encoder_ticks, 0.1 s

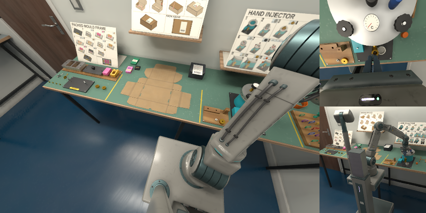R joints 11 24 -35 107 17 54 -55, 421 -300 122, 0 0 -100, 0 -100 0, 5. Torso joints 464. Base. Camera -10 167 635, 51 14 -85, 26 -97 0
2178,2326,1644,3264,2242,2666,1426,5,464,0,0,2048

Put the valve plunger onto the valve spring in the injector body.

2185,2335,1641,3246,2247,2674,1417,0,464,0,0,2048
